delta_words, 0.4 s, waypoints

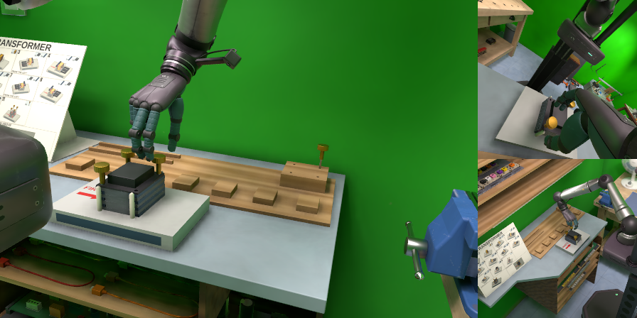R -129 235 671, -4 100 -7, -46 -8 -88, 60, tips 15 10 125, 24 85 125, 6 85 125, -10 40 66, -22 39 59. Base. Camera 361, 2 34 94, 100 -6 0

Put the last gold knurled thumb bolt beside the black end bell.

R left 1 up 11 ccw 35 open 7t500497500i500503500m500503500r500500500l500500500 B499499500
